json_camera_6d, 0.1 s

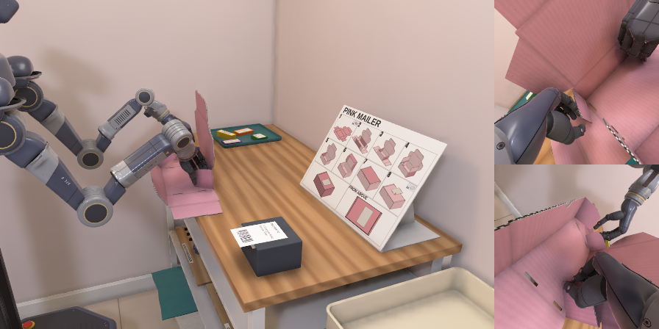R -167 45 1310, 41 77 48, -36 -34 87, 0, tips 29 37 122, 20 44 123, 5 36 119, -12 47 122, -27 49 109. L -247 -57 1492, 5 93 35, -100 6 -1, 16, tips 15 -31 125, 21 -62 126, 4 -62 125, -13 -63 121, -28 -66 109. Base. Camera 1419, 0 -93 -38
{"right": {"position": [-0.167, 0.045, 1.310], "rotation": [-0.836, 0.532, -0.136, -0.359, -0.344, 0.868], "gripper": 0.000, "thumb": [0.029, 0.037, 0.122], "index": [0.020, 0.044, 0.123], "middle": [0.005, 0.036, 0.119], "ring": [-0.012, 0.047, 0.122], "little": [-0.027, 0.049, 0.109]}, "left": {"position": [-0.247, -0.057, 1.492], "rotation": [0.025, 0.351, -0.936, -0.998, 0.056, -0.005], "gripper": 0.016, "thumb": [0.015, -0.031, 0.125], "index": [0.021, -0.062, 0.126], "middle": [0.004, -0.062, 0.125], "ring": [-0.013, -0.063, 0.121], "little": [-0.028, -0.066, 0.109]}, "base": [0.000, 0.000, 0.000]}

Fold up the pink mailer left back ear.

{"right": {"position": [-0.168, 0.053, 1.315], "rotation": [-0.836, 0.531, -0.139, -0.366, -0.350, 0.862], "gripper": 0.000, "thumb": [0.022, 0.071, 0.103], "index": [0.018, 0.024, 0.112], "middle": [0.005, 0.035, 0.118], "ring": [-0.012, 0.047, 0.122], "little": [-0.027, 0.049, 0.109]}, "left": {"position": [-0.243, -0.045, 1.470], "rotation": [0.035, 0.374, -0.927, -0.999, 0.047, -0.019], "gripper": 0.016, "thumb": [0.015, -0.031, 0.125], "index": [0.021, -0.063, 0.126], "middle": [0.005, -0.062, 0.125], "ring": [-0.013, -0.063, 0.121], "little": [-0.028, -0.066, 0.109]}, "base": [0.000, 0.000, 0.000]}
